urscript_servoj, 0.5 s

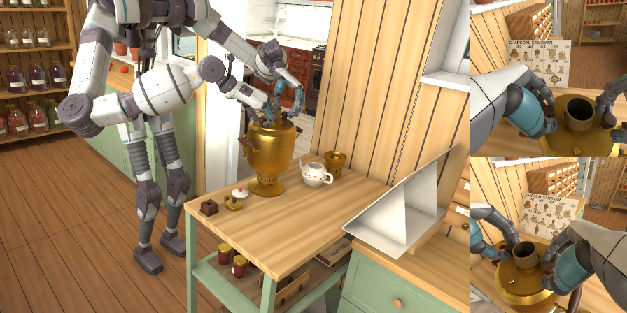R joints 51 37 -40 115 50 -67 56, 664 -20 305, -8 54 -84, 99 14 0, 27, tips 21 35 153, 33 82 155, 9 82 154. L joints 53 42 -43 121 31 -80 82, 678 105 306, 14 -42 -89, -95 -33 0, 27, tips 21 -35 153, 34 -82 154, 8 -82 154. Torso joints 540. Base. Camera 1365 -955 708, -59 68 -43, 74 67 5
servoj([0.8933, 0.6422, -0.7019, 1.9999, 0.8648, -1.1632, 0.9724]) # right
rq_move(197) # right
set_thumb([0.021, 0.035, 0.153]) # right
set_index([0.033, 0.082, 0.155]) # right
set_middle([0.009, 0.082, 0.154]) # right
servoj([0.9167, 0.7296, -0.7530, 2.1107, 0.5387, -1.4026, 1.4341]) # left
rq_move(198) # left
set_thumb([0.021, -0.035, 0.153]) # left
set_index([0.034, -0.082, 0.154]) # left
set_middle([0.008, -0.082, 0.154]) # left
set_torso([0.540])
set_base([0.000, 0.000, 0.0000])

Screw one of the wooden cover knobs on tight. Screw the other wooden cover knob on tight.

servoj([0.9291, 0.6619, -0.7198, 1.9404, 1.0314, -1.1082, 0.7947]) # right
set_thumb([0.021, 0.034, 0.153]) # right
servoj([0.9148, 0.6797, -0.7680, 2.1297, 0.4174, -1.5353, 1.5695]) # left
rq_move(196) # left
set_thumb([0.021, -0.034, 0.153]) # left
set_index([0.034, -0.081, 0.154]) # left
set_base([0.000, 0.000, 0.0002])
